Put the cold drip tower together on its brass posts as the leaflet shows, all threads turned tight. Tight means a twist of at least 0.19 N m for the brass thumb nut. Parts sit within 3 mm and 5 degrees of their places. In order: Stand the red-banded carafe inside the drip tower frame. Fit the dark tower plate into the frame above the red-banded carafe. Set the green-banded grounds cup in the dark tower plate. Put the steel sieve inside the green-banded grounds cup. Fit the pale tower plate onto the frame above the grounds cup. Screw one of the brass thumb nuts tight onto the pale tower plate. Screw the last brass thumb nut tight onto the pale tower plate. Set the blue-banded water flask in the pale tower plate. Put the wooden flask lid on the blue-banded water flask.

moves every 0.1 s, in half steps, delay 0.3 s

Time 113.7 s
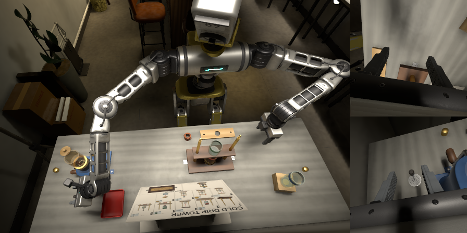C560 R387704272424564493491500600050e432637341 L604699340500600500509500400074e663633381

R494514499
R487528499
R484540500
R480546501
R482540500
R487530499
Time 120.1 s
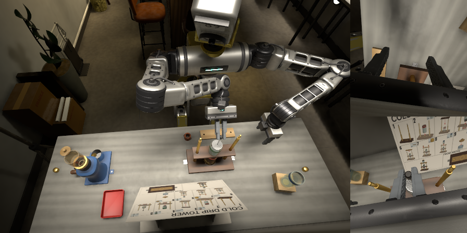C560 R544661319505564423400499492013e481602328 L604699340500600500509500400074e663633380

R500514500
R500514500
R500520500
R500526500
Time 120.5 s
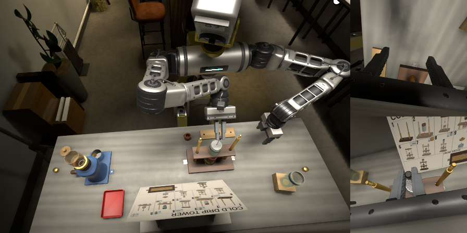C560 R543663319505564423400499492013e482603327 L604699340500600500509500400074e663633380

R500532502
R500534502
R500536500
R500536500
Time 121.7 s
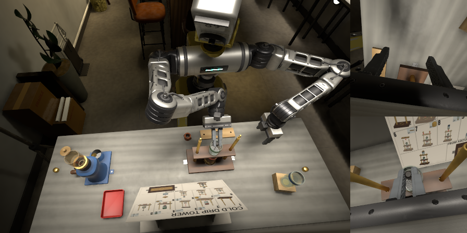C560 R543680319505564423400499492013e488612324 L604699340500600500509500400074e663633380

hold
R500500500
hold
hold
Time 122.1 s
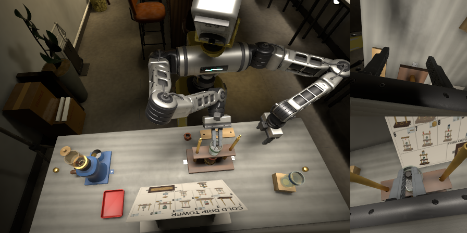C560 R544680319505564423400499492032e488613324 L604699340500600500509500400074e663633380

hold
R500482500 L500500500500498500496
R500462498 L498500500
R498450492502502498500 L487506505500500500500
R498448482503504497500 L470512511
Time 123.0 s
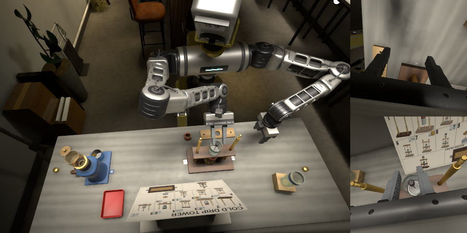C560 R543668315503566425400502497032e481606326 L598702343500600500509500400070e661634375

R453474457520530487500 L413532534
R447476465520530487500 L415534532
R438478473520528487500 L413534532
R434482482520528487500 L415532532e418540437
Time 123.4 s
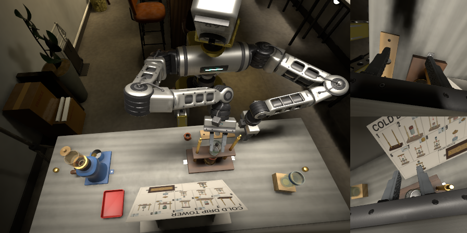C560 R536661305495576435402509518032e469605328 L580709349501600500509500400070e650639359

R432484489518530488500 L421530530e418536447
R431484493518530488500 L430526526
R432484499520530487500 L449520518
R431486503520530489500 L468514511
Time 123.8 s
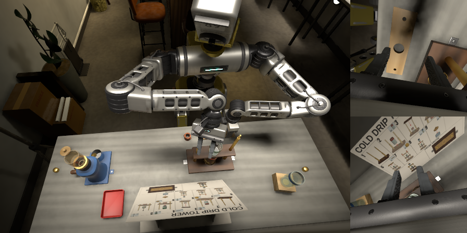C560 R522657301490585448410515541032e455606331 L562716356501600500509500400070e632648345

R432486507520530489500 L485506506
R430486510520530489500
R430484510520528487500
R431486512520528487500e453506537 L500500500
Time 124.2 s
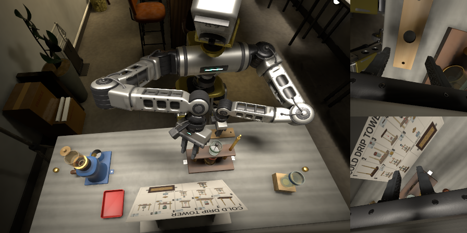C560 R506653301489593464423515562032e443609337 L554719359501600500509500400070e622653342

R433486513520530487500
R434484515518530490500
R433482513518530490500
R433480513520528489500
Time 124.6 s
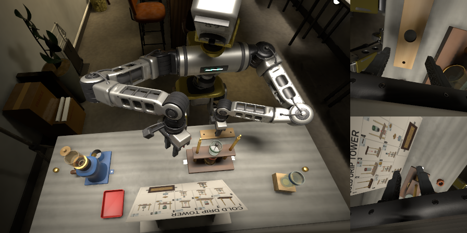C560 R490650304493598483443510581032e432611345 L554719359500600500509500400070e622653342

R437478510518526490500
R440478508512520491500
R451478501507512496500
R466480495504506499500
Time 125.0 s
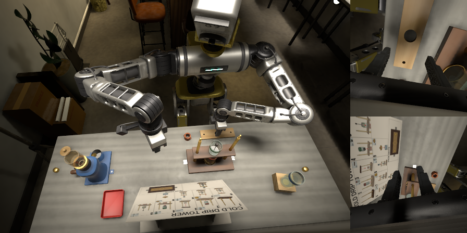C560 R477646307498600496459503591032e425614352 L554719359500600500509500400070e622653342

R485490495
R495498497
hold
hold
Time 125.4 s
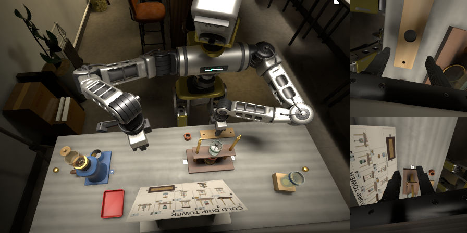C560 R469642307501600499465501594032e423614355 L554719359500600500509500400070e623653342

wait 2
L500518500
L500536500
L502552500
L500558502
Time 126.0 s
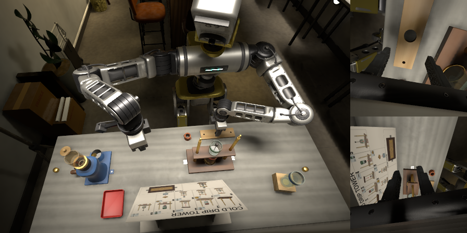C560 R469642306500600499465501594032e423614355 L554719359500600500509500400070e622654342

L500552502
L500538500500500502500
L502528500
L502522500
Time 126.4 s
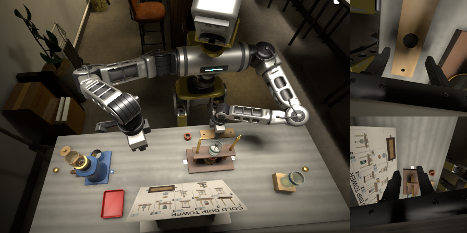C560 R469642306500600499465501594032e423614355 L554732360500600500509500400070e622660344

L500512500
L500504500
hold
hold
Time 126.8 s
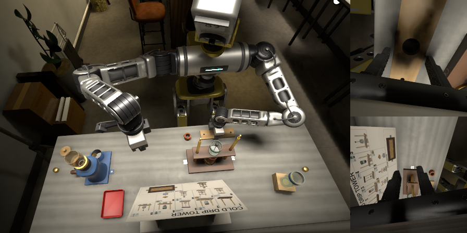C560 R469642306500600499465501594032e423614355 L554737359500600501509501400070e622662345

L498500500500500500460
L498500500500500500460
L500500500500500500460
L500500500500500500490
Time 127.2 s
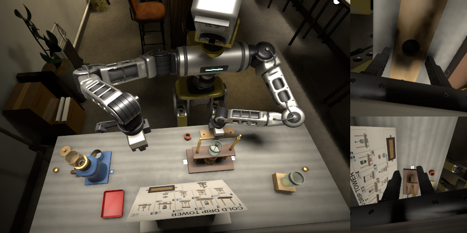C560 R469642306500600499465501594032e423614355 L554737360500600500509500400070e622662345

L500496500500500500490
L500482500500500500490
L504464499
L513444495
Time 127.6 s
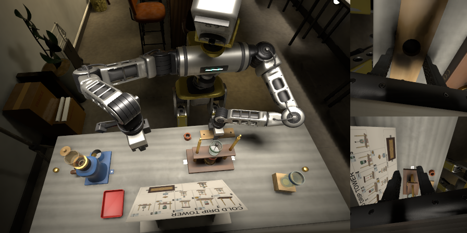C560 R469642306500600499465501594032e423614355 L554737360500600500509501400058e622662345

L524426490
L536414486e541432499
L541406482e547430508
L541402480e546430514
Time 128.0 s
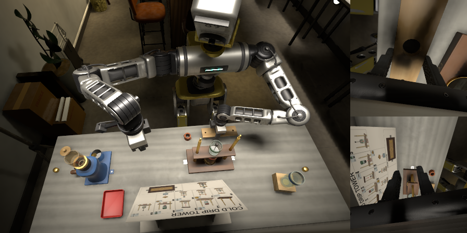C560 R469642306500600499465501594032e423614355 L557725358499600500509500400058e626656344

L538402479e545430518
L533402476e540434522
L529402475e534436521
L524400472500500498500
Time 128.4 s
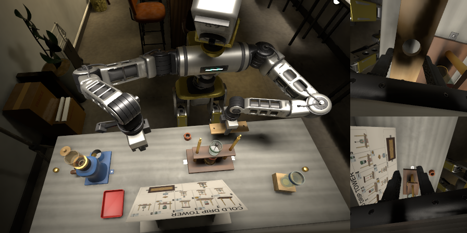C560 R469642306500600499465501594032e423614355 L566701354499600500509500400058e637640347

L518398469
L509398469
L503400469
L492400465
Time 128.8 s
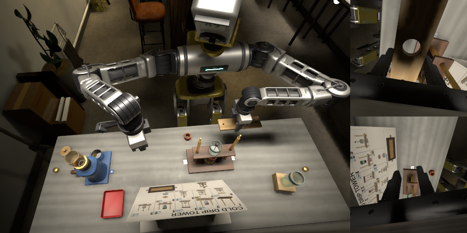C560 R469642306500600499465501594032e423614355 L571679347500600500509500400058e643626352

L481402461
L466408459e457446481
L453416457
L438432455
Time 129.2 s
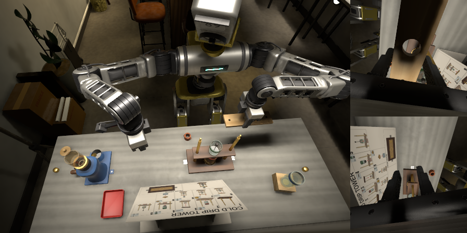C560 R469642306500600499465501594032e423614355 L569660340500600500509500400058e640616351

L426450453498502500500e422454473
R500500500 L419476453e419456478
L418500457e421476477
L428528461
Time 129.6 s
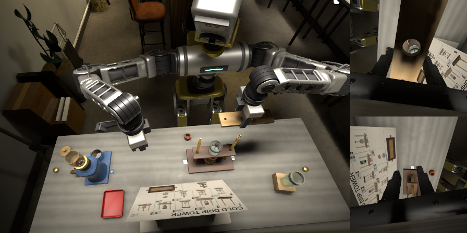C560 R469642306500600499465501594032e423614355 L556644331500600500508500400058e625605345

R500500500 L441548466
L462550476
L480542486
L493534495
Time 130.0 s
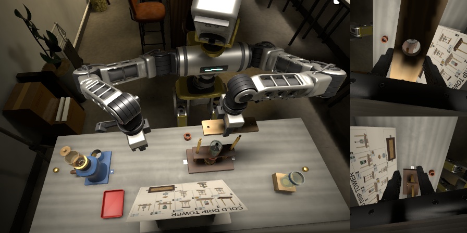C560 R469642306500600499465501594032e423614355 L541649322500600500508500400058e610604340

L500530500
L500518500
hold
hold
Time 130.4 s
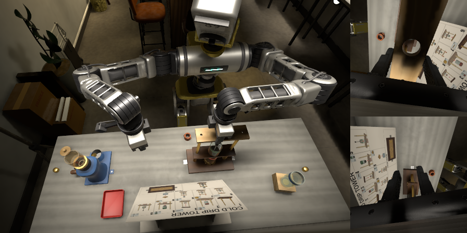C560 R469642306500600499465501594032e423614355 L538657321500600499508500400058e608608338

hold
L502502498
L503506497500498500500
L502508498
L500508500
L500510500
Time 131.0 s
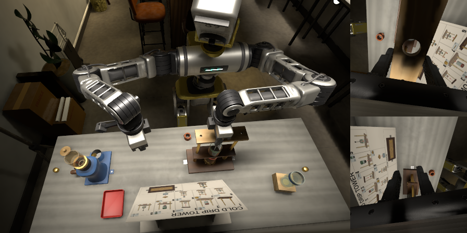C560 R469642306500600499465501594032e423614355 L538658320500600499508499400058e608609338

L500510500
L500510500
L500510500
L500510500
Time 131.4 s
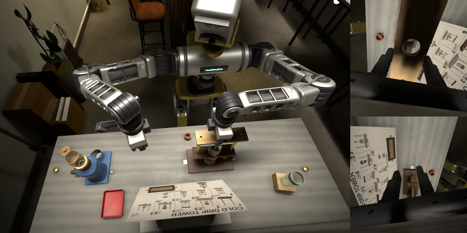C560 R469642306500600499465501594032e423614355 L538660320500600500509500400058e608610337

L500508500
L500508500
L500510500
L500510500
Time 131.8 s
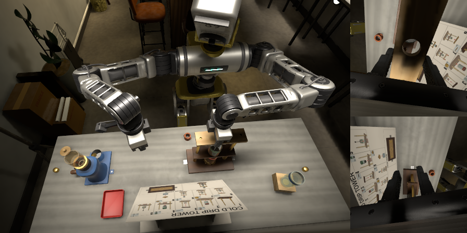C560 R469642306500600499465501594032e423614355 L538662320500600499509499400058e608611337

L500514500
L500516500
L500500500500500500500
hold
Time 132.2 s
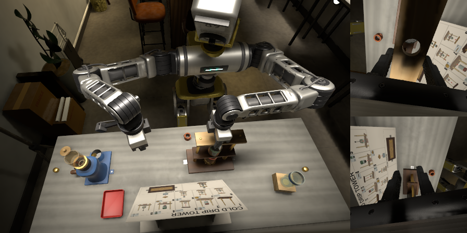C560 R469642306500600499465501594032e423614355 L538664320499600499509499400058e609612337

hold
L500500500500500498500
hold
hold
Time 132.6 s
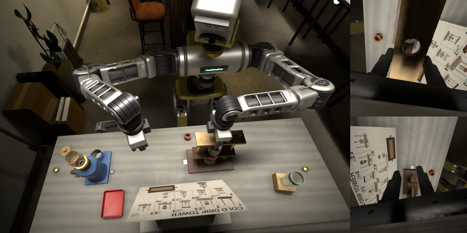C560 R469642306500600499465501594032e423614355 L538664320499600499509499400058e609612337

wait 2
L500500502502502498500
L500502502
L500504500
L500506500
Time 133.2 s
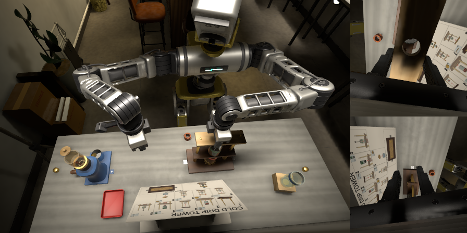C560 R469642306500600499465501594032e423614355 L538664320499600499509499400058e608611337

L500506500
L500508500
L500510500
hold
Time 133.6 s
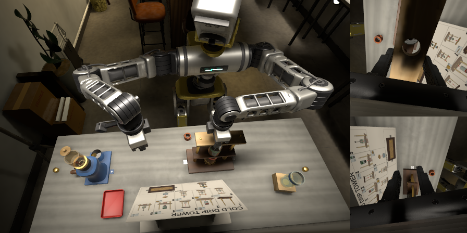C560 R469642306500600499465501594032e423614355 L538665320501600500508500400058e608612337

hold
L500500500500500500500
hold
hold
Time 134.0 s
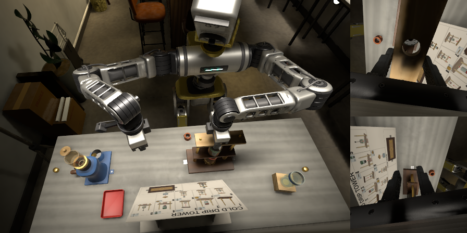C560 R469642306500600499465501594032e423614355 L538666320501600500508500400058e608612337

hold
hold
L500500500500500500517
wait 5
L500482500500500502500
L500466500
L502458500
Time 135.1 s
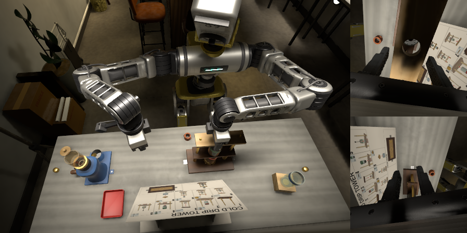C560 R469642306500600499465501594032e423614355 L538666320501600500508500400075e608612337

L506458501
L527466500
L551476501
L578486499500502502500
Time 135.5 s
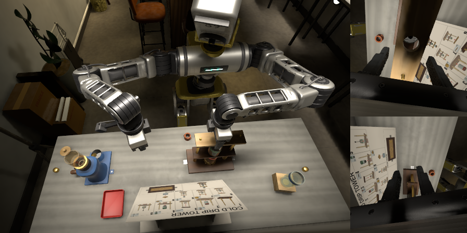C560 R469642306500600499465501594032e423614355 L538659320500600500508500400075e608609338

L598494500500504500500
L609504500500506500500
L609510500500506500500
L607516500500506500500
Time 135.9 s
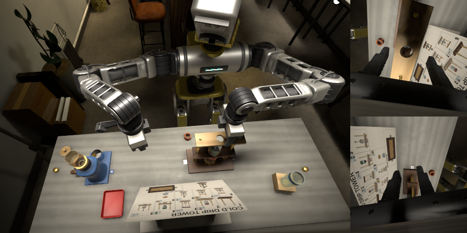C560 R469642306500600499465501594032e423614355 L555654320500600500507500400075e622609342

L606522498500506500500e578520556
L606530496500506500500e571524558
L604534497502506500500
L600540498502506500500
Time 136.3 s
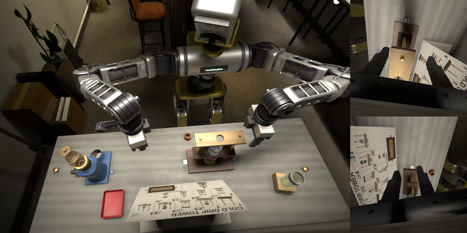C560 R469642306501600499465501594032e423614355 L575657320499600499503499400075e642614353

L599544494500506498500
L597550492500506498500
L595552493500506500500
L592556491500506500500
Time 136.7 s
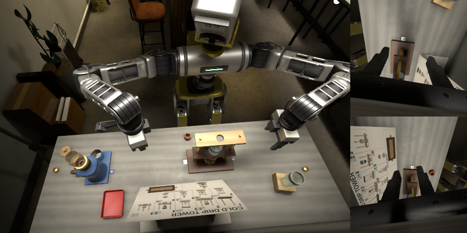C560 R469642306500600499465501594032e423614355 L598665319499600500498500400075e655622366

L590558490500506500500
L590562488500506500500
L588564488500506498500
L583568487500506498500e507514523
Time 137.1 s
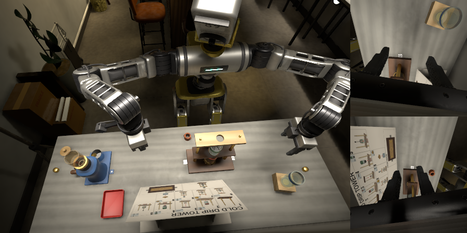C560 R469642306500600499465501594032e423614355 L619676317499600500493500400075e661628377

L581570486500506500500e506512515
L581570486500506500500e502514508
L579572486500506500500
L576574485498506500500
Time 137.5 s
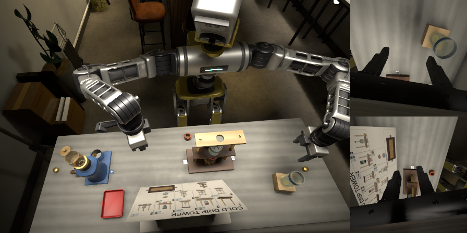C560 R469642306500600499465501594032e423614355 L637691315499600500489500401075e663632382

L574576483
L570574482500504500500
L562568484
L544550486
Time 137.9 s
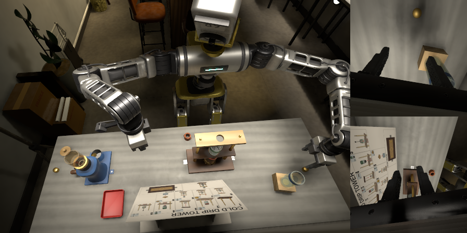C560 R469642306500600499465501594032e423614355 L657709311498600500484500401075e663637380

L528532489
L513514495
L504504499
hold
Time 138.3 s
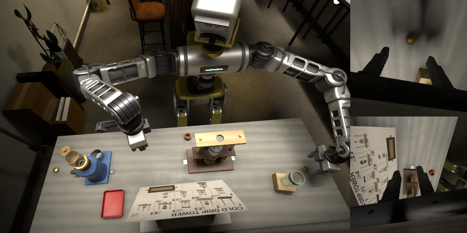C560 R469642306500600499465501594032e423614355 L667720308498600501483501401075e660641375

hold
L500514500500502498482
L500530500
L500544500
L502550500
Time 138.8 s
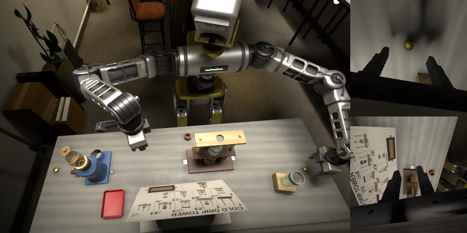C560 R469642306500600499465501594032e423614355 L668722308499600500483500401075e660642375

L502542500498500498500
L500530498
L500522500
L500518500
